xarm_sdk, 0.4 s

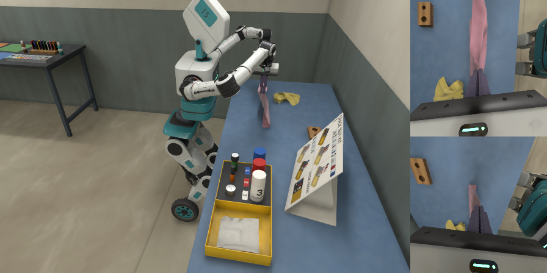R 421 -108 234, 1 26 -97, -100 3 0, 2. L 413 139 199, 6 -25 -97, -98 -20 0, 3. Base. Camera 414 -1517 888, -18 80 -57, 98 21 -1
right.set_servo_cartesian([420.5, -107.7, 233.8, -180.0, 15.1, -91.7])
right.set_gripper_position(14)
left.set_servo_cartesian([413.0, 139.4, 199.0, -179.8, -15.1, -78.7])
left.set_gripper_position(21)
base.move(0.0, 0.0, 0.0)

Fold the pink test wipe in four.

right.set_servo_cartesian([391.4, -108.5, 202.5, -180.2, 15.1, -91.6])
right.set_gripper_position(24)
left.set_servo_cartesian([384.0, 138.8, 168.5, -179.9, -15.2, -78.8])
left.set_gripper_position(39)
